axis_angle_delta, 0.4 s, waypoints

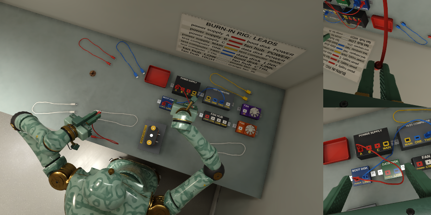R 615 -207 273, 54 -1 -84, -1 -100 1, 90. L 432 155 357, 74 -35 -57, 30 94 -19, 11. Base. Camera 385 -153 1272, 18 5 -98, 31 -95 1

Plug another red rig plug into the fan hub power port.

right position: 0.0 0.0 0.0; rotation: -0.16 -0.94 -0.29 0.1
left position: 0.2 -0.5 6.5; rotation: 0.27 -0.32 -0.91 26.3; gripper: 0.0
base: 0.0 0.0 0.0
